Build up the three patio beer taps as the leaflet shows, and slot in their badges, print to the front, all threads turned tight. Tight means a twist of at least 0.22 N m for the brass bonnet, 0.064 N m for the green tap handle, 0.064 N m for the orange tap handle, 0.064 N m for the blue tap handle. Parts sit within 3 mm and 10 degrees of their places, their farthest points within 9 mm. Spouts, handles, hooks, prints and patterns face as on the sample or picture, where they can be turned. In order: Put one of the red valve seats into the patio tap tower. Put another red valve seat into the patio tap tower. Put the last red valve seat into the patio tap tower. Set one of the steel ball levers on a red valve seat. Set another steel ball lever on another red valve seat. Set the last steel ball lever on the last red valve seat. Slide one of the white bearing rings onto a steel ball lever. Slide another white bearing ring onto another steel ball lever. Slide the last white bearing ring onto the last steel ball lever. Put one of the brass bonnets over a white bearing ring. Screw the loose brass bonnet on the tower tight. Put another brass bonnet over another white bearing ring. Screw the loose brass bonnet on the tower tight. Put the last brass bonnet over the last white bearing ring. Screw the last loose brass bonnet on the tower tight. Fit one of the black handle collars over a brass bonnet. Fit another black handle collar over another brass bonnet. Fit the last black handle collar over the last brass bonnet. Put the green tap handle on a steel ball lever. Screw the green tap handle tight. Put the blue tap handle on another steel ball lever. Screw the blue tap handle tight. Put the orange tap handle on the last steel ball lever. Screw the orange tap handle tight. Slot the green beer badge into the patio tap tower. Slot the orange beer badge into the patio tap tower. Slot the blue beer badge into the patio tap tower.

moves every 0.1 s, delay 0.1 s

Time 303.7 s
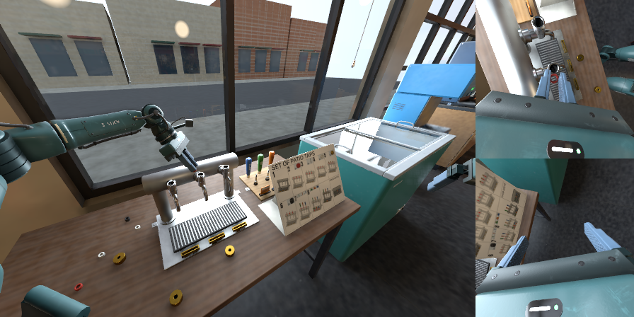C530 R625565319531585543582500442110e630538226 L457583373550587500500500400017e392534309 E515530

L513501501
L511501501
L507503501
L503505500
L500505500
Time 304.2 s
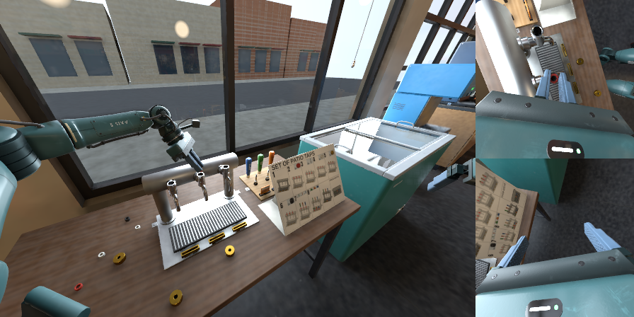C530 R625565319531585543582500442110e630538226 L462584374550587500499500400017e394534311 E515530

L499505500
L499505500
L500504500
L500502500
L500501500
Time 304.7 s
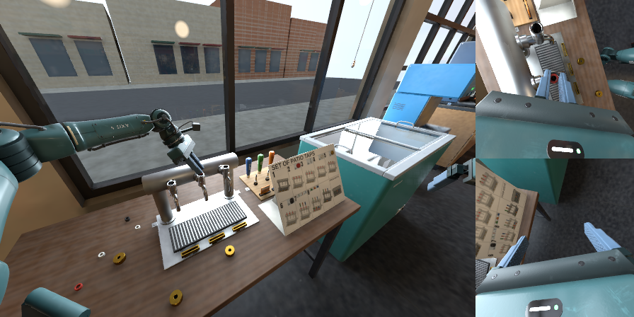C530 R625565319531585543582500442110e630538226 L462586374550587500500500400017e394535311 E515530

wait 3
L501501501
L501502501
L500503500
L500503500
L500503500
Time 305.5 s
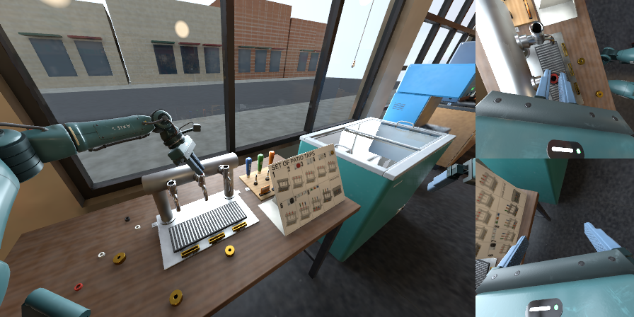C530 R625565319531585543582500442110e630538225 L462587374550587500500500400017e394536311 E515530

L500502500
hold
hold
L500500500500500500509
hold
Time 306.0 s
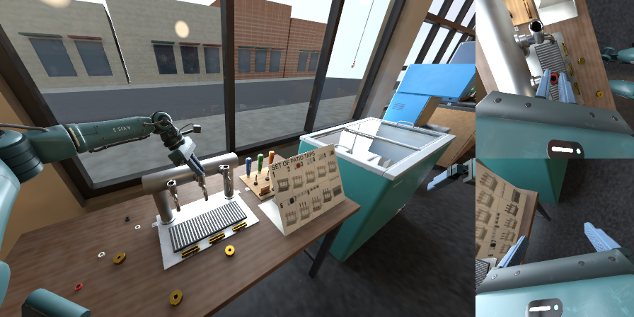C530 R625565319531585543582500442110e630538226 L462588374550587500500500400017e394536311 E515530

L500500500500500500509
L500500500500500500509
hold
L500500500500500500509
hold
hold
L500500500500500500530
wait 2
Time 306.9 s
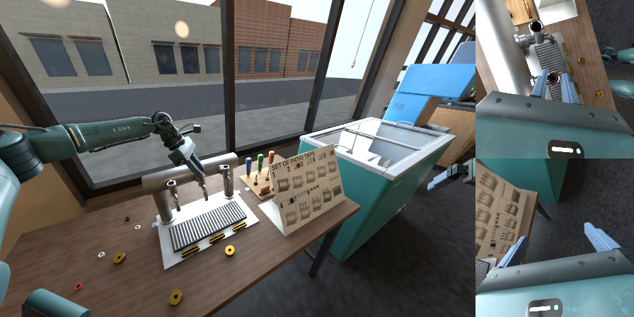C530 R625565319531585543582500442110e630538226 L462588374550587500500500400035e394536311 E515530

hold
hold
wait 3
L500495500
L500488500
L500478500
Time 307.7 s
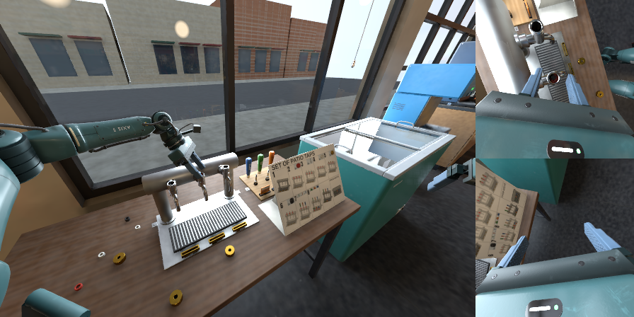C530 R625565319531585543582500442110e630538225 L462587374550587500500500400047e394535311 E515530

L500472500e502487499
L500475500
L500483499
L500492500
hold
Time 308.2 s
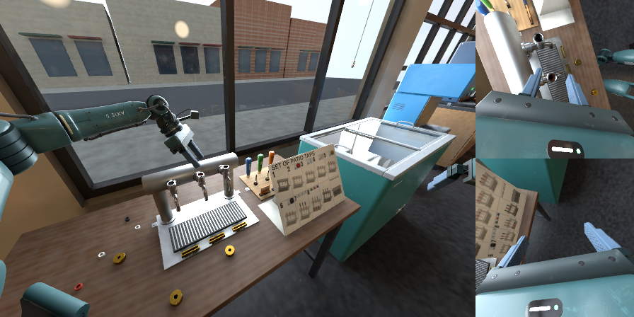C530 R625565319531585543582500442110e630538226 L462575374550587500499500400047e395531310 E515530

hold
hold
B501499497
B505498487
L501500500 B511496473
B516493459
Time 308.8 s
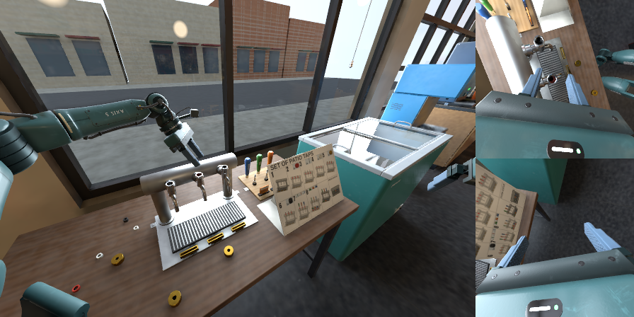C530 R625565319531585543582500442110e631538225 L462575374550587500499501400047e397531313 E515530

B520491447
B524489437
B526488431
B527487428
B527487427
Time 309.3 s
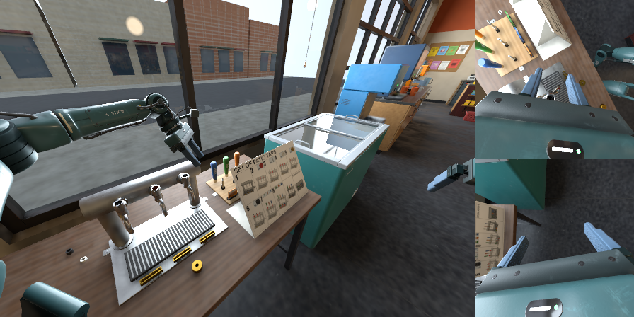C530 R625565319531585543582500442110e631538223 L462575374550587500499500400047e398531314 E515530

B527488429
B525489434
B521490442
B517492453
B513494466
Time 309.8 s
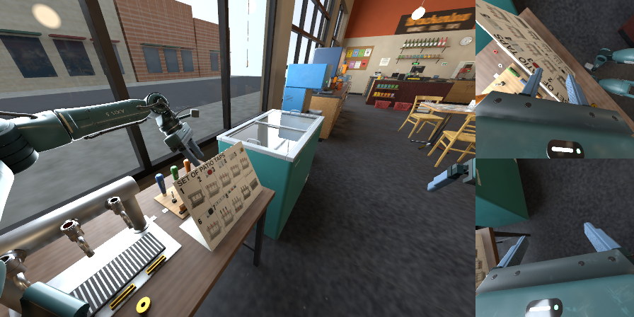C530 R625565319530585543582500443110e630538224 L462575373550587500499500400047e397531312 E515530

B508497479
B504499491
B508500496
B519500493
B531500486
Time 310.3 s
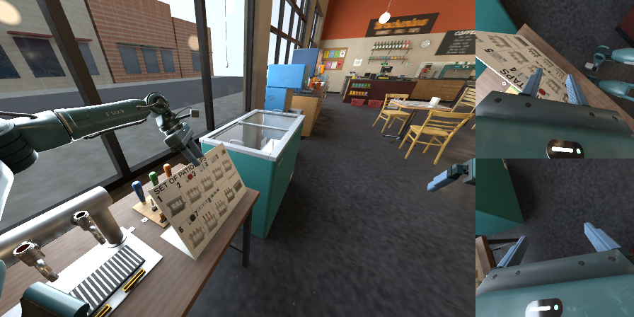C530 R625565319531585544582500442110e631538227 L462575374550587500499501400047e396531313 E515530

B543500480
B552500475
B559499472
B563499470
B565499470
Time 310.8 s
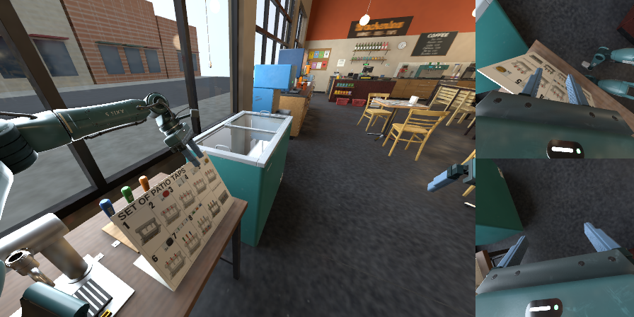C530 R625565319531585543582500442110e631538227 L462575374550587500499500400047e397531315 E515530

B565499469
B563499470
B558500472
B551500476
B542500480
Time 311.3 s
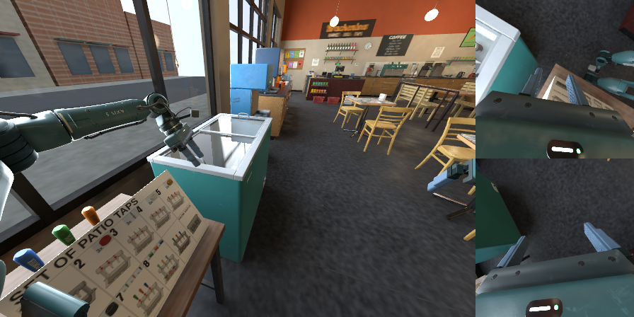C530 R625565319530585543582500442110e630538226 L462575373550587500499500400047e396531313 E515530

B532500485
B521500490
hold
hold
hold
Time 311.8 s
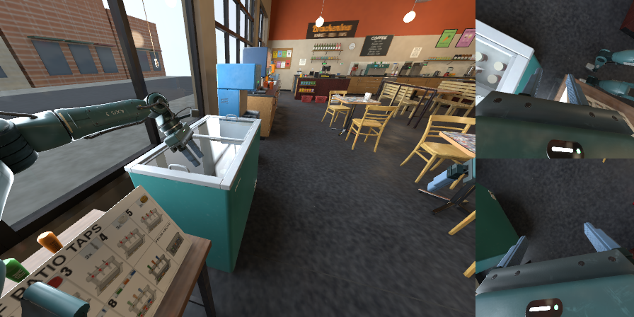C530 R625565319530585543582500442110e630537225 L462575373550587500499500400047e395531310 E515530

hold
hold
hold
hold
L495504501500500500486
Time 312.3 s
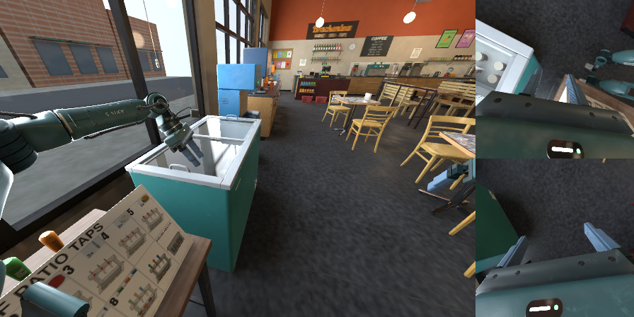C530 R625565319531585543582500442110e630538226 L462575374550587500499500400047e395531310 E515530

L488509504
L477518507
L467525509500501500500
L460530510
L457532510500501500500
